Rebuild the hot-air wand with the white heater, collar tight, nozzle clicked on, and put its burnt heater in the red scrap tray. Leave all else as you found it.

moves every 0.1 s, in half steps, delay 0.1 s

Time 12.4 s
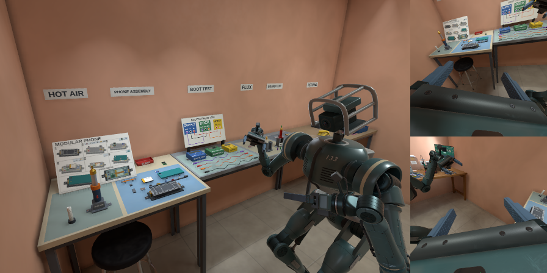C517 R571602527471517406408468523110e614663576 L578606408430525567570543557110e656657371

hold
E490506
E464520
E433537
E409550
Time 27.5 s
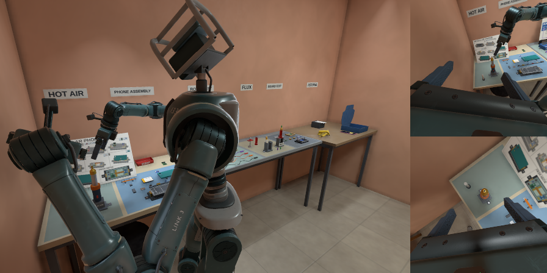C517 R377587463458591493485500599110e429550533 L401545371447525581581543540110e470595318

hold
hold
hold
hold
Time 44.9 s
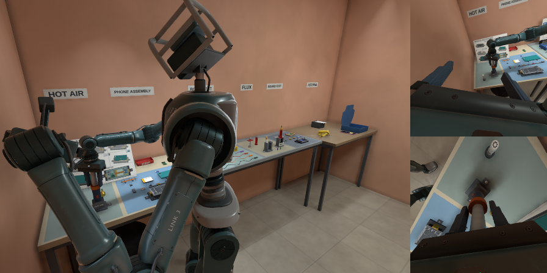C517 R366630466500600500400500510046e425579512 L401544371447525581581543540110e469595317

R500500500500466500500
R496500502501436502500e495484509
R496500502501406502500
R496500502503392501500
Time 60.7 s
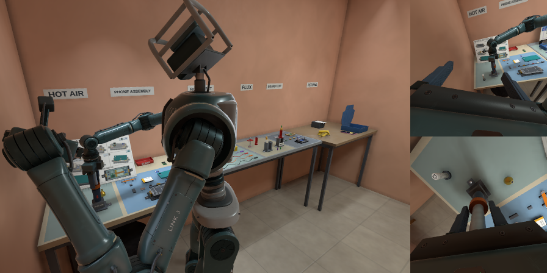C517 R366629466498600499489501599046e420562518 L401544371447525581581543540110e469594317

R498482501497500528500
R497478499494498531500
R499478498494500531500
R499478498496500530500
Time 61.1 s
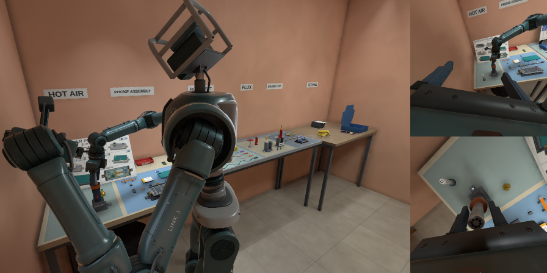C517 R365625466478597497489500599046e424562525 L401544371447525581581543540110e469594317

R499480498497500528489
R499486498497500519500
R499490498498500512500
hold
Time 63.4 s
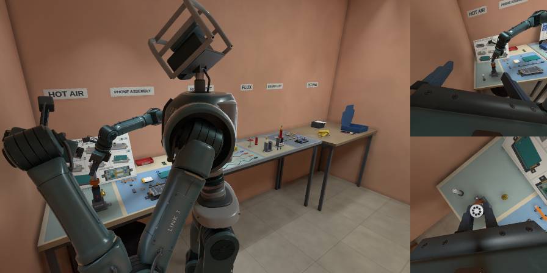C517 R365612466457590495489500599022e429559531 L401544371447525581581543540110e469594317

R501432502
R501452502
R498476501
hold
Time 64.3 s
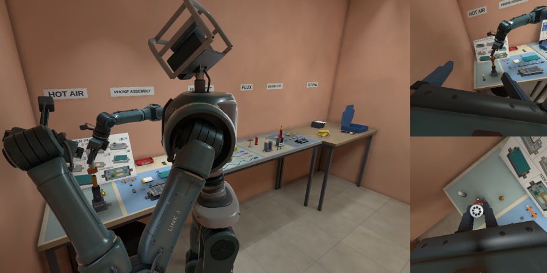C517 R364599467457590495489500599022e428553532 L401544371447524581581543540110e469594317

R448518555
R445538560
R446554558
R454568550e501514497
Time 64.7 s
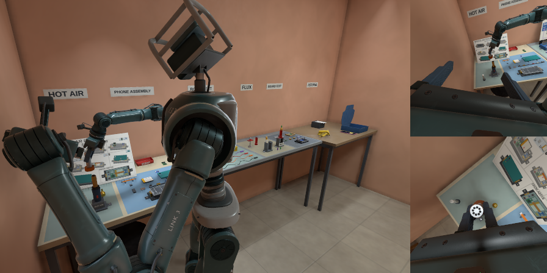C517 R354603478457590494489501599022e430554534 L401544371447525581581543540110e469594317

R461578541
R470584530
R476590525
R484594518
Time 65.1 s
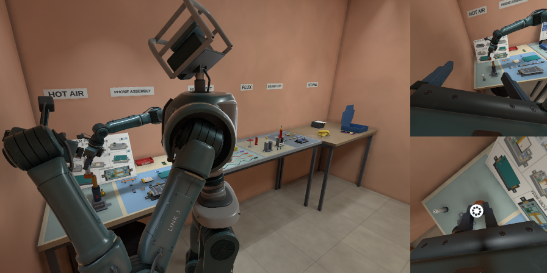C517 R345619488457590495489501599022e430558532 L401544371447525581581543540110e469594317

R488594512
R493586505
R496574502
R498558501
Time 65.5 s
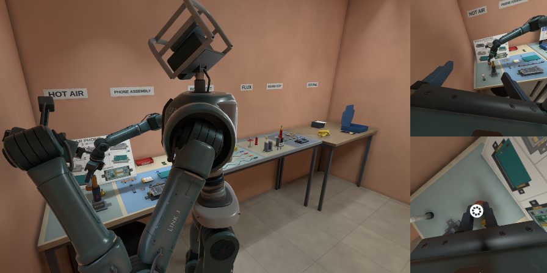C517 R342639491457590495489501599022e428566528 L401544371447525581581543540110e469594317

R501542502
R500530500
R500526500
R501516497
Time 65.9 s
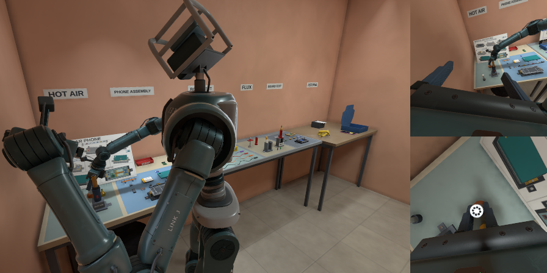C517 R342649492456590495490500599022e428571524 L401544371447525581581543540110e469594317

hold
hold
R500502500501498497510
R500502500501498497509
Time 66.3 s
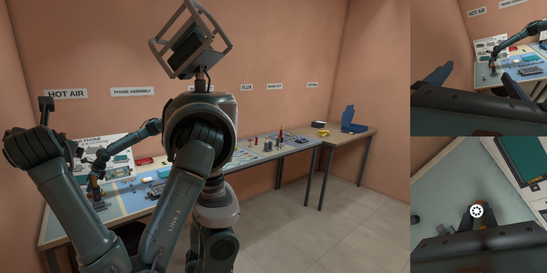C517 R342651492456590495490500599022e428572523 L401544371447525581581543540110e469594317

R500502500500500500500
hold
R501490502
R500472500
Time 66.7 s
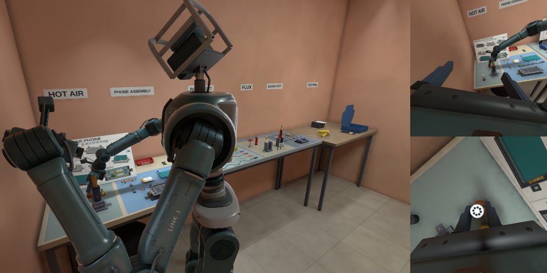C517 R342651492457590495489500599031e428572523 L401544371447525581581543540110e469594317

R500454500500500500511
R500442500
R504430498
R508418492
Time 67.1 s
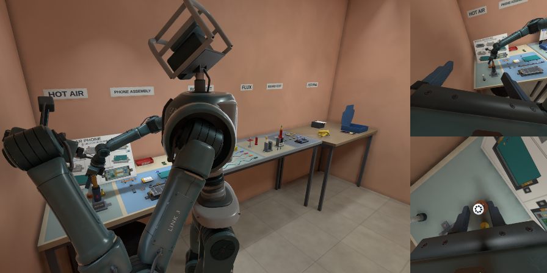C517 R342642492456590495489500599042e428568526 L401544371447525581581543540110e469594317

R513410486501500497500e503458523
R523410477e502458521
R531416467
R540426457
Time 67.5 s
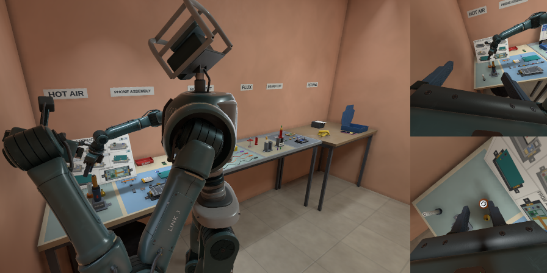C517 R345623488457590495489500599042e429560531 L401544371447524581581543540110e469595317

R549438446499502498500
R556454439
R558478438
R555506440
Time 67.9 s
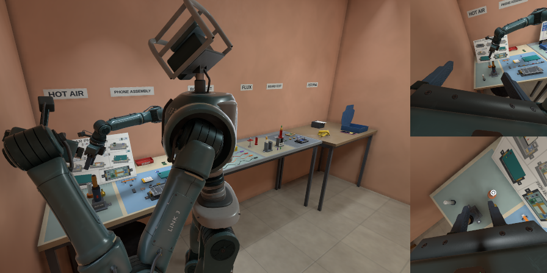C517 R356610477458591495490500599042e430556533 L401544371447524581581543540110e469595317

R543538453501498497500
R525562472
R512564486499500498489
R504552494
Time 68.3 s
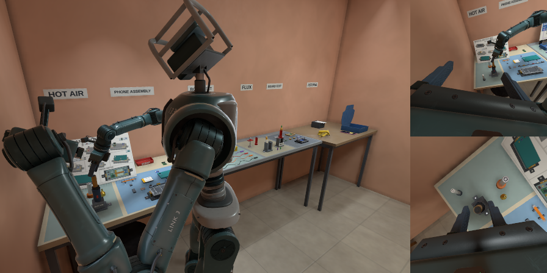C517 R364616467459591496489499599042e428559531 L401544371447525581581543540110e469595317

R502530499
R500512500
hold
hold
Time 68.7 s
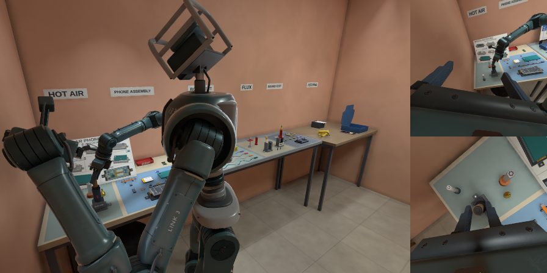C517 R365624466459591496489500599031e428563529 L401544371447525581581543540110e469595317

hold
hold
R500500500500500500486
hold
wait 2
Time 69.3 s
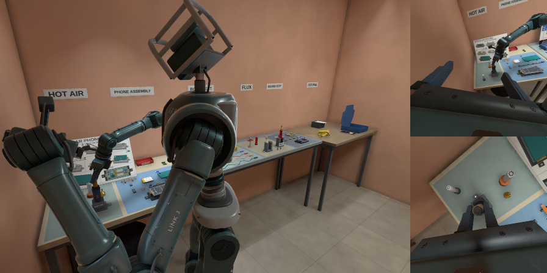C517 R365624466459591496489500599020e428563529 L401544371447525581581543540110e469595317

R500494500
R500480500
R500466500
R501456502
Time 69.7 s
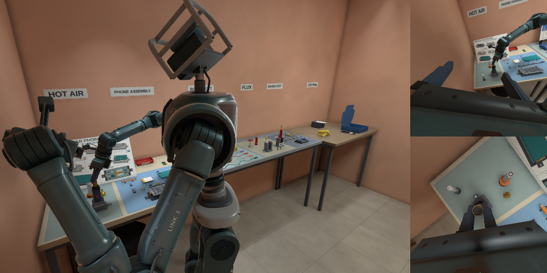C517 R365622466459591496489500599020e428562530 L401544371447525581581543540110e469595317

R499448503
R499442503
R500446500
R500462500
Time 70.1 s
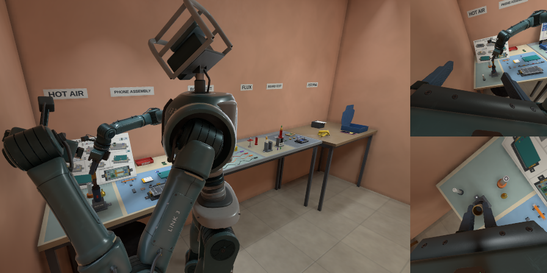C517 R365611466459591496489500599020e428558531 L401544371447525581581543540110e469595317

R500478500
hold
R500498500
hold
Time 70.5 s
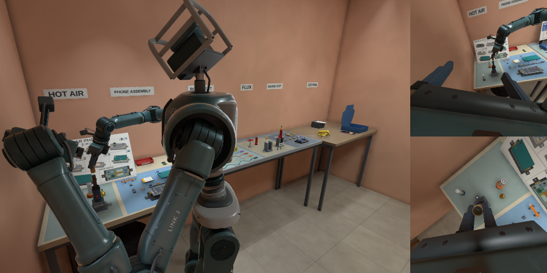C517 R365605466459591496489500599020e428556531 L401544371447525581581543540110e469595317

hold
R500490511e507488510
R502484525
R504500544
R505524557
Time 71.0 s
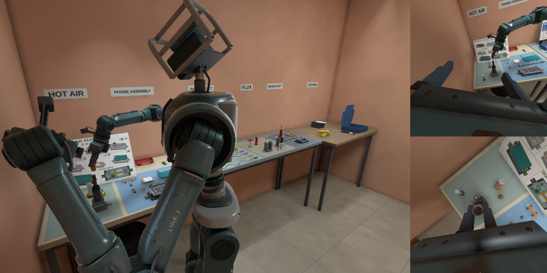C517 R365603469459591496489500599020e429554533 L401544371447525581581543540110e469594317

R504552559
R505572552
R505584541
R503590533
